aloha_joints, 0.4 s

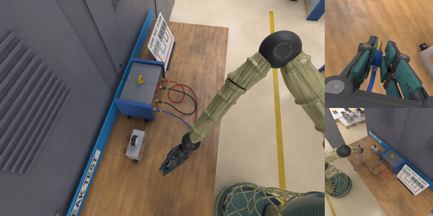R joints 123 30 30 115 -10 3 118, 743 -51 117, 36 59 -72, 85 -53 0, 17. Torso joints 713. Base. Camera 669 46 1066, 20 -40 -89, -94 -33 -6
[2.141, 0.519, 0.520, 2.000, -0.172, 0.056, 2.066, 0.15, 0.713, 0.000, 0.000, 0.000]

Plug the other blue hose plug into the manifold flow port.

[2.426, 0.446, 0.353, 2.157, 0.042, 0.211, 2.241, 0.00, 0.714, 0.000, 0.000, 0.001]
